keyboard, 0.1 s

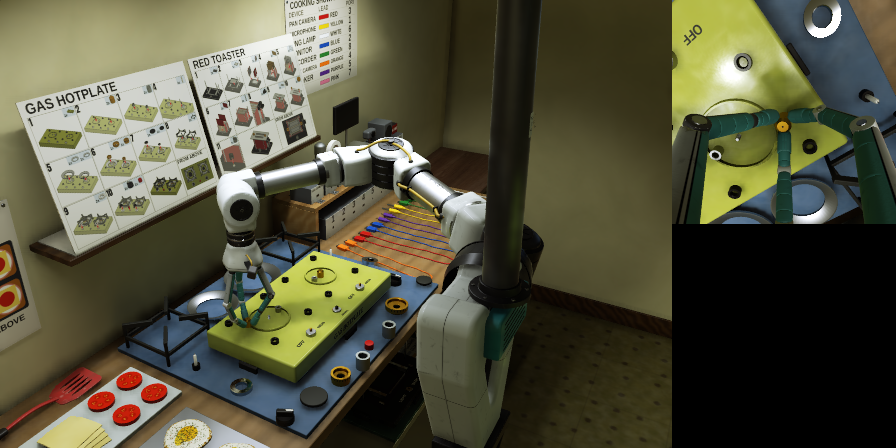R -209 811 1157, -1 100 0, -99 -1 13, 13, tips 0 -12 199, 10 6 199, -13 8 199. Base. Camera 914, 0 44 90, 100 1 0

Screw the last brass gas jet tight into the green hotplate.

> d7 w8 x13
